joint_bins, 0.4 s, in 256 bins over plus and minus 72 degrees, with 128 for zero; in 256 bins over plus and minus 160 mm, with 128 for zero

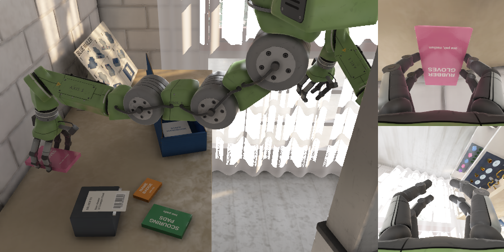R joints 1 -36 79 74 138 123 46, 491 -203 140, 31 0 -95, -1 100 0, 34, tips 18 -25 146, 18 25 146, -18 25 147, -18 -24 147. L joints 55 45 25 27 34 -107 -52, 445 716 106, 8 12 -99, -85 52 0, 80, tips 19 50 147, 18 -46 147, -18 -46 147, -18 50 146. Torso joints 758. Base. Camera -474 539 754, 80 -23 -55, -28 -96 -2

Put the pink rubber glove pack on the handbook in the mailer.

128 130 124 130 128 129 128 69 128 128 128 128 128 128 128 128 128 128 128 128 128 127 135 125 131 122 131 131 128 128 128 128 128 128 128 128 128 128 128 128 131 128 128 128
